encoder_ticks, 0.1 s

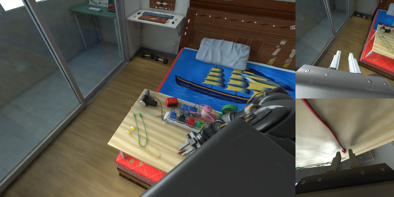R joints 15 66 -83 81 -8 27 21, 267 -400 781, 19 68 -71, -96 28 0, 24. L joints 97 70 -116 117 -20 -13 78, 573 327 1147, 65 -44 -62, -66 -72 -19, 25. Torso joints 907. Base. Head -35 48. Camera 115 -45 1601, 55 -38 -74, -57 -82 0
2217,2797,1109,2971,1962,2361,2283,24,3155,2844,731,3378,1822,1900,2940,25,907,0,0,2048,1650,2593

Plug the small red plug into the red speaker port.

2221,2792,1102,2966,1965,2361,2285,24,3155,2844,731,3378,1822,1900,2940,25,907,0,0,2048,1650,2593
